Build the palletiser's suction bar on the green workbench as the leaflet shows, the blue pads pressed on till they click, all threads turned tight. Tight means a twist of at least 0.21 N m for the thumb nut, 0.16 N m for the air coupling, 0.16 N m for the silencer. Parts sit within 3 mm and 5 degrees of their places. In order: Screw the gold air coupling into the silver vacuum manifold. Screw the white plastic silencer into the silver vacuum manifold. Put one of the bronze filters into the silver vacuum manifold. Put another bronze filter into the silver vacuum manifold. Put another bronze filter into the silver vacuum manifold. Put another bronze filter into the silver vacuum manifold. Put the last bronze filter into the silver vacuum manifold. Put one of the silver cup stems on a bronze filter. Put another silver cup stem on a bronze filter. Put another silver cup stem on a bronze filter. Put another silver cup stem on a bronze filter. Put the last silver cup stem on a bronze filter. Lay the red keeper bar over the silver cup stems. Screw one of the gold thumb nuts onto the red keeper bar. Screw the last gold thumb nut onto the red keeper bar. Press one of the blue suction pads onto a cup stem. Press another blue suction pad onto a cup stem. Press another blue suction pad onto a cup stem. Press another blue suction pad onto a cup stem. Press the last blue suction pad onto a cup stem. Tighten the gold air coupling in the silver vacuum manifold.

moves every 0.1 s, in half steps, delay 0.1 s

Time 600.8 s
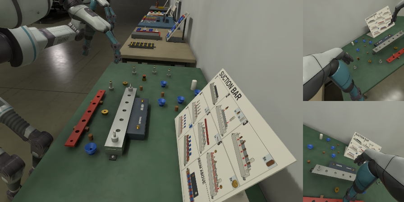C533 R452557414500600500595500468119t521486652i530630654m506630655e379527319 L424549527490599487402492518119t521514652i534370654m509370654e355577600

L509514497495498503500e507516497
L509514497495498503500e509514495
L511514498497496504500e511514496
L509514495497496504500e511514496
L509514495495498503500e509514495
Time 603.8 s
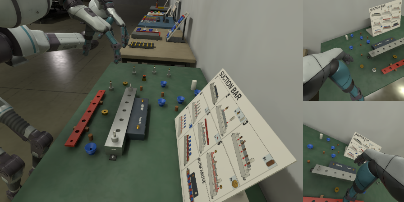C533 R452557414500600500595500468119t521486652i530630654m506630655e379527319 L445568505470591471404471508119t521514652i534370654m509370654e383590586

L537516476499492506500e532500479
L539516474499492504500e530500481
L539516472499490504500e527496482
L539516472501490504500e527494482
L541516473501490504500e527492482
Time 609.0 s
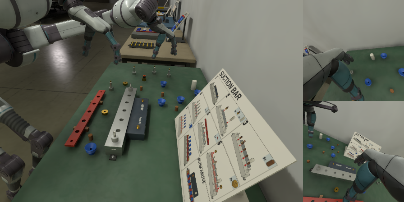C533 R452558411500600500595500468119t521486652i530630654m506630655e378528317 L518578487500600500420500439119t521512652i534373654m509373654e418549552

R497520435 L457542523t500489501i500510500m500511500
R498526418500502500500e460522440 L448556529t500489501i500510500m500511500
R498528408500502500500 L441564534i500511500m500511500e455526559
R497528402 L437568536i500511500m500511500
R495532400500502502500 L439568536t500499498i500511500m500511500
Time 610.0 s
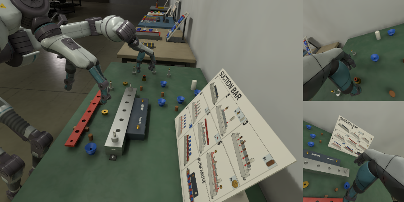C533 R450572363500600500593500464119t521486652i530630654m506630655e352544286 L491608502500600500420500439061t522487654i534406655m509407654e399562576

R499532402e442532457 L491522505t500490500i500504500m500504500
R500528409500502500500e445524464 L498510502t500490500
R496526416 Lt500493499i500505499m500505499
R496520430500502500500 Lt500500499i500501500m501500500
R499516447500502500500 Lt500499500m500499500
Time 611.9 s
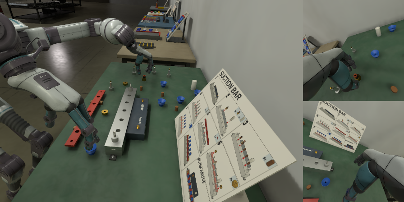C533 R450581334500600500592500462119t521486652i530630654m506630655e335553275 L490614504500600500420500439040t522473653i534412655m509411654e397565578

L503540507t500496500i500505500m500504500
R500500500 L500526502t500497500i500505500m500504500
L500514500t500497500i500505500m500504500
L500508500t500496500i500505500m500504500
L500504500i500505500m500504500
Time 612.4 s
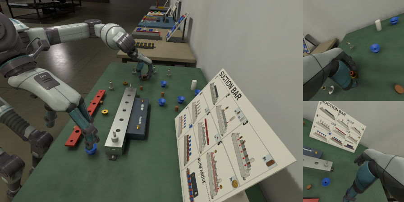C533 R450581334500600500592500462119t521486652i530630654m506630655e335553275 L491622505500600500420500439028t522467653i534420655m509418654e397566578

L500502500t500496500i500505500m500504500
L500502500t499496500i500506500m500504500
Lt499496500i500501500m500504500
Lt499500500i500502499m501500500
Lt501496499i499503499m500501499
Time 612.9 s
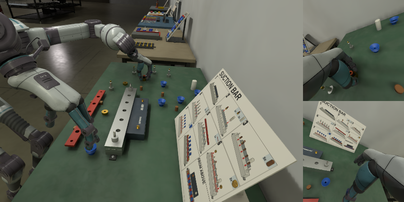C533 R450581334500600500592500462119t521486652i530630654m506630655e335553275 L491623505500600500420500439020t521464654i534424655m509422655e397566578

Lt501491497i499506498m500503498
Lt501491498i499505499
Li499505499m500504499
L500498498
L499488492
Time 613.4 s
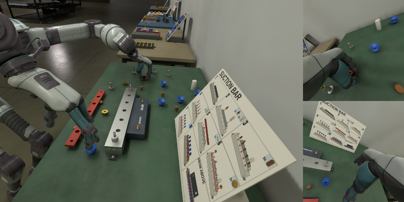C533 R450581334500600500592500462119t521486652i530630654m506630655e335553275 L491623505500600500420500439018t521463653i534426655m509422654e397566578

L499478482
L500470464
L502466443
L502464421t501491497i499505498e548476456
L502466407t501489497i499506498m499505498e556474445
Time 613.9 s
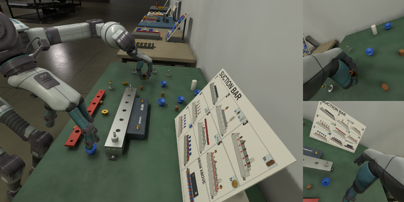C533 R450581334500600500592500462119t521486652i530630654m506630655e335553275 L491615493500600500420500439018t521463653i534426655m509423654e404563572

L501468401t502488497e560478437
L501474401e558478433
L501476399
L501478399
L502482399
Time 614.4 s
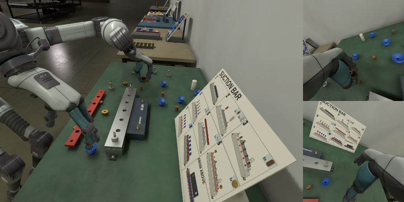C533 R450581334500600500592500462119t521486652i530630654m506630655e335553275 L491608467500600500420500439017t522462653i534426655m508423654e419558553

L502482397e548480421
L500486396e548482413
L501490399e544486412
L502496405e537490419
L501498413e532492422
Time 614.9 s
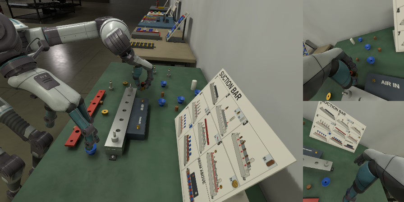C533 R450581334500600500592500462119t521486652i530630654m506630655e335552275 L492605440499600500420500439017t522462653i534426655m508423654e431554531

L500506429e523494439
Re502502500 L499516445e517492452
L502508466t500489497e507482471
L498514486e502486486
L501506496e498488498
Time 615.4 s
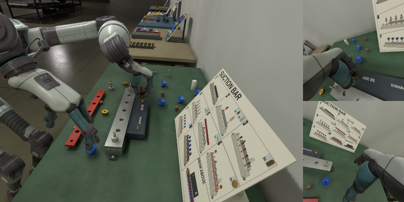C533 R450581334500600500592500462119t521486652i530630654m506630655e335553275 L492608427499600500421500439017t522462653i534426655m508423654e435551519

R500498502
hold
hold
hold
hold
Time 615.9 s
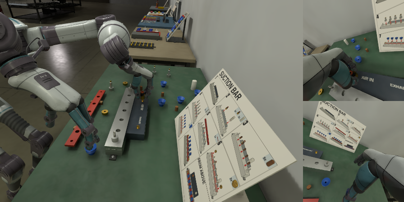C533 R450581334500600500592500462119t521486652i530630654m506630655e335552275 L492608427500600500420500439017t522462653i534426655m508423654e435551519

hold
hold
L500498500
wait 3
L503502507
L504504511
L503510509
L502514502
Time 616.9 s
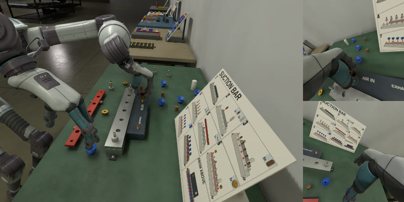C533 R450581334500600500592500462119t521486652i530630654m506630655e335552275 L493609429500600500420500439017t522462653i534426655m508423654e435551520

L500516500
L500512498500500498500
L500512500
L500512500
L500508500
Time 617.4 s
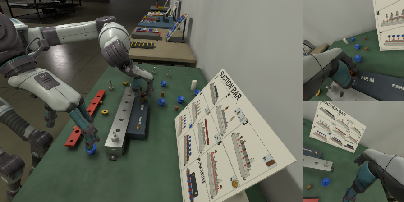C533 R450581334500600500592500462119t521486652i530630654m506630655e335552275 L493613429500600500420500439017t522462653i534426655m508423654e435553520

hold
L500502500
hold
L500502500500506500500
L500502500500538500500e488500536
L500502502500574500500
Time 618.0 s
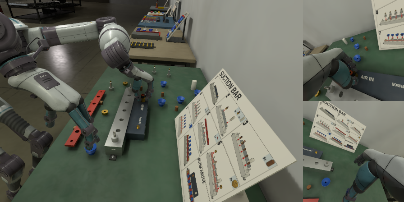C533 R450581334500600500592500462119t521486652i530630654m506630655e335552275 L493614428500600500414500449016t521461653i534427655m508423654e434554523

L499500504500592500500e464508591
L499500504500588500500
L500500502498556500500
L500500502498522500500
hold
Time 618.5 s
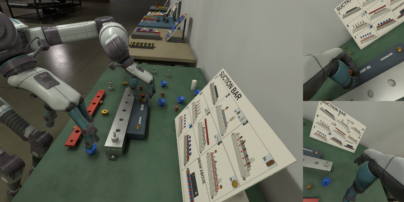C533 R450581334500600500592500462119t521486652i530630654m506630655e335552275 L492613428500600501400500505016t523461653i534426655m508423654e428556539

hold
L508500503t499493499i499505499m500504499
L515498505t500498500i500502500m500501500
L524498504t500499500i500499500m500499500
L530500505t500498499m500497500e503498492
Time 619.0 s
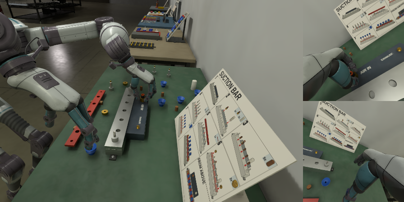C533 R449581334500600500592500462119t521486652i530630654m506630655e335552275 L494613429500600500400500505022t523469654i534428655m508424654e428556538

L530504513t499495498i500497500e500498500
L531504522i500497500m500498500e494498511
L537502521t498488497i500496500m500496500
L543498512498500500500t498487497i500491500m500493500
L546500490t503487498i500488500m500491501
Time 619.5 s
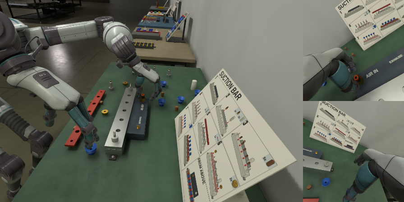C533 R450581335500600500592500462119t521486652i530630654m506630655e335552275 L502613433500600500400500505034t517474653i534422655m508418654e427556539

L541500465i500490500
L514502446t504500500m501496501
L481500444t504502500e517492460
L456498472t503504501e504490489
L450498509t500504501e488492524
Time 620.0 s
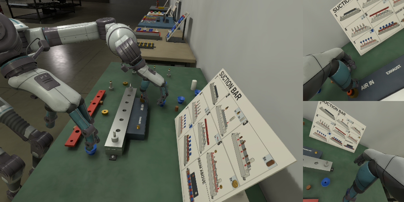C533 R450581334500600500592500462119t521486652i530630654m506630655e335553275 L502613422500600500400500505037t523469652i534412655m509412655e431555531

L466500533t498503501
L487498538
L501506539t492502500
L516504535t490498500
L530502526t490492499
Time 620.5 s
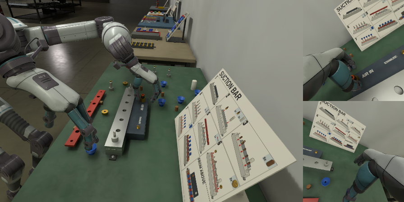C533 R449581334500600500592500462119t521486652i530630654m506630655e335552275 L498613430500600500400500505050t524482654i534412655m509412655e428556539

L540500513t493488499
L544500490t498485498
L540500467t502489499
L513500449t504493499e520492457
L483500444t505498500e517488458
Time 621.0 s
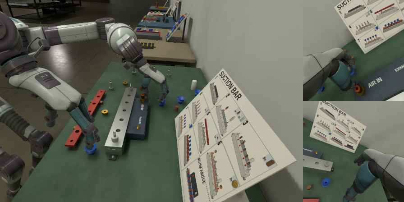C533 R450581334500600500592500462119t521486652i530630654m506630655e335552275 L507614427500600500400500505033t516465652i534412655m509412655e430556533

L458500472t505502501e504494490
L450498507t503505501e490500523
L464500532t502506501e484500536
L485502540t498509501
L503502539t493509501
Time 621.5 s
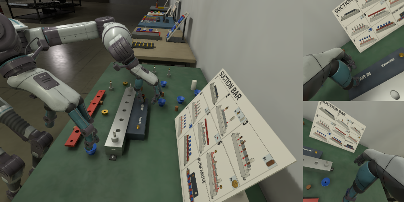C533 R449581334500600500592500462119t521486652i530630654m506630655e335553275 L497613426501600499400501505038t531471653i534412655m509412655e429555536

L516504537t488505500
L530500528t487497499
L540500515t490490498
L544500492t496487498
L538500466t501489499e519494459
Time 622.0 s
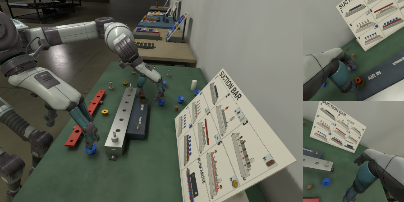C533 R450581335500600500592500462119t521486652i530630654m506630655e335553275 L504614432500600500400500505043t515475653i534412655m509412655e428557538

L513500449t503492500e520490455
L483500444t507496501
L457504470t509501501
L448502505t507506501
L464498532t503505501
